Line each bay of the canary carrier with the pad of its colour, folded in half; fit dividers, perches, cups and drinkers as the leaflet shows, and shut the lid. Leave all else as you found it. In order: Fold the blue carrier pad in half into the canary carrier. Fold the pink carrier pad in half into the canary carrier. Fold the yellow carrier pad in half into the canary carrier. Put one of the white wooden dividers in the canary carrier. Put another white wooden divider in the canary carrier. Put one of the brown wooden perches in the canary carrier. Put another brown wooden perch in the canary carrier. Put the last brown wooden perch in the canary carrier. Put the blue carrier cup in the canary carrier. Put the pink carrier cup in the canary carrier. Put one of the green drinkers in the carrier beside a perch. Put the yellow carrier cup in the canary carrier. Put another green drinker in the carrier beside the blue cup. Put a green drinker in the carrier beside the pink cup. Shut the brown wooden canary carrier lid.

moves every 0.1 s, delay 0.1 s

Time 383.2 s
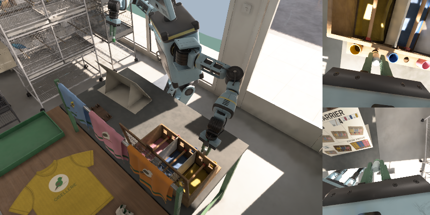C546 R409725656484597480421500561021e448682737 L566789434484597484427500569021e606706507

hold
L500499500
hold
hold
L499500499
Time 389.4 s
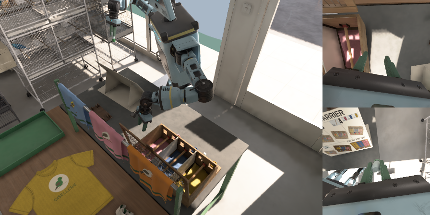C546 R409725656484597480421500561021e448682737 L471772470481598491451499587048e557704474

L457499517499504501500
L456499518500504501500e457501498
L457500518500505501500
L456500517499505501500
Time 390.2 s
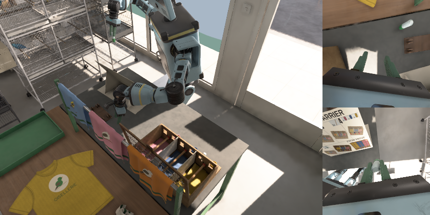C546 R409725656484597480421500561021e448682737 L435773484479597492463500593048e519708474

L456510512500502501500
L456509512499502501500
L457509512499502501500
L456511512500502501500
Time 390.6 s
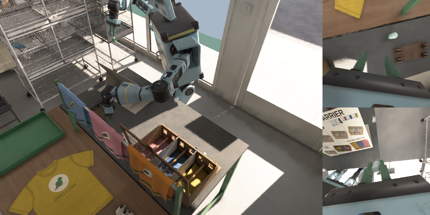C546 R409725656484597480421500561021e448682737 L413778490478597492466499594048e500710481

L458513511500502501500
L462517510
L473529507
L486539502e483518521
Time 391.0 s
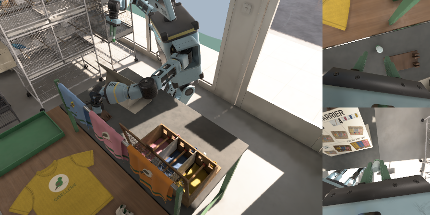C546 R409725656484597480421500561021e448682737 L397783494477597493468499595048e483715494

L495535499e491515514
L498524499
L499512500
hold
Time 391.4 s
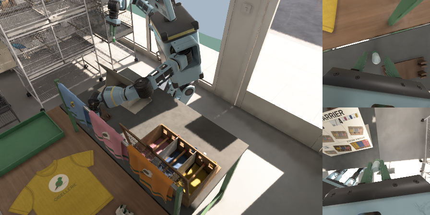C546 R409724656484597480421500561021e448682737 L391798495477597493468499595048e477722501

hold
hold
L501500500500501500496
L501500501
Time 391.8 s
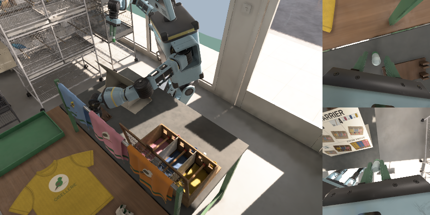C546 R409725656484597479421500561021e448682737 L391799495476597493468499595048e477723502

L501500501500500500496
hold
L500500499500500500496
hold
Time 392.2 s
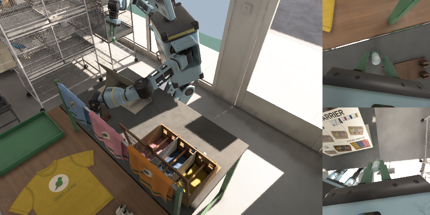C546 R409725656484597480421500561021e448682737 L391799496476597493469499595037e478723501

L500500500500500500496
hold
L500500500500500500496
hold
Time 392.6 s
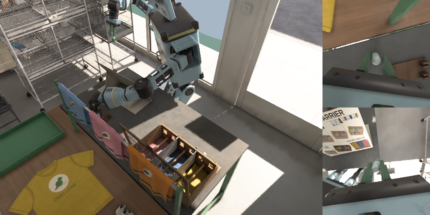C546 R409725656484597480421500561021e448682737 L391799496476597493469499595033e478723501

L500500500500500500496
hold
L500500500500500500496
hold
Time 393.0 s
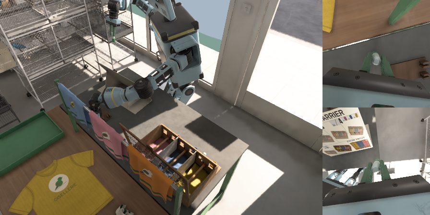C546 R409725656484597480421500561021e448682737 L391799496476597493469499595022e478723501

L500500500500500500496
hold
L500500500500500500496
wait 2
L504490499
L509479498
L517471495500499501500
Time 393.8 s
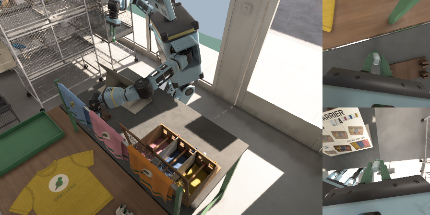C546 R409725656485597480421500561021e448682737 L392798496476597493469499595021e479722500

L526470494
L534472492501498500500
L538478491e536483472
L540480491501498499500
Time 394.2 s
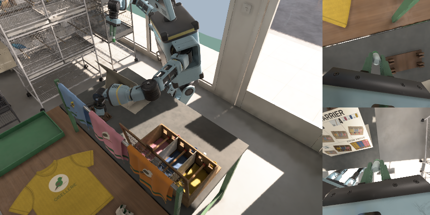C546 R409725656484597479421500561021e448682737 L402785493475597492467499594021e490715488

L540480491500497499500
L540480491500497500500
L540480491
L540480491501498499500
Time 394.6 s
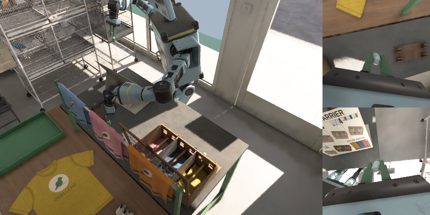C546 R409725656485597479421500561021e448682737 L420776489476597492464499593021e508709478

L540480491500497499500
L540480491
L541481490500498500500
L541485489501496500500
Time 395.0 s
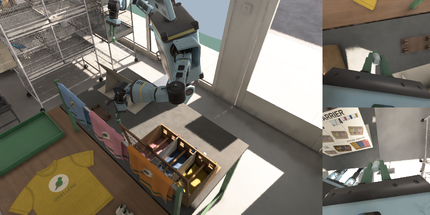C546 R409725656485597479421500561021e448682737 L438767485476597491461499592021e526706473

L542490488501495500500
L543494488500495499500
L544497488500494499500
L544498487500494500500
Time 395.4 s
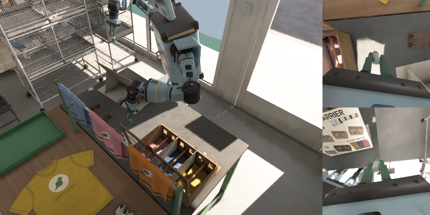C546 R409725656484597479421500561021e448682737 L456762480477597490455499589021e545704472

L544498487500494500500
L544497487500494499500
L544497487501494499500e542500514
L544498487501494500500
